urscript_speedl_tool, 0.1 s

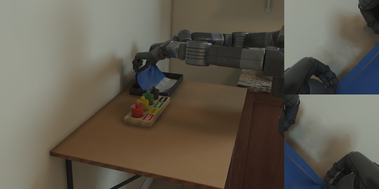R 58 524 1845, -38 92 14, -90 -40 18, 0, tips 17 38 123, 24 51 125, 3 44 123, -10 43 56, -22 42 51. L -10 523 1678, -38 91 14, 74 39 -55, 0, tips 18 -47 121, 24 -59 125, 5 -54 124, -10 -43 56, -22 -42 51. Base. Camera 1531, 0 36 93, 100 -1 0

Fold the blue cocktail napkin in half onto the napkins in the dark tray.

speedl(in_tool([-0.008, 0.067, -0.073, -0.12, -0.04, -0.01]), a=5) # right
rq_move(255) # right
set_thumb([0.000, 0.000, 0.000]) # right
set_index([0.000, 0.000, 0.000]) # right
set_middle([0.000, 0.000, 0.000]) # right
set_ring([0.000, 0.000, 0.000]) # right
set_little([0.000, 0.000, 0.000]) # right
speedl(in_tool([-0.017, -0.050, -0.075, 0.13, -0.09, 0.03]), a=5) # left
rq_move(255) # left
set_thumb([0.000, 0.000, 0.000]) # left
set_index([0.000, 0.000, 0.000]) # left
set_middle([0.000, 0.000, 0.000]) # left
set_ring([0.000, 0.000, 0.000]) # left
set_little([0.000, 0.000, 0.000]) # left
set_base([0.000, 0.000, 0.00])
